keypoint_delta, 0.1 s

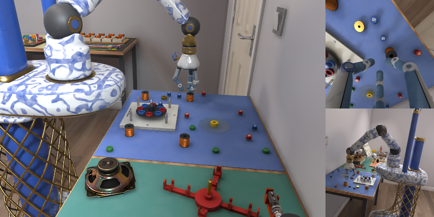R 109 398 1031, 0 100 -2, 99 1 12, 28, tips 0 -22 146, 20 11 147, -19 11 146. Base. Camera 471, 1 44 90, 100 -1 0

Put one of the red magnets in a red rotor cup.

R536509533497501501506500502t500501501i500500500m500500500
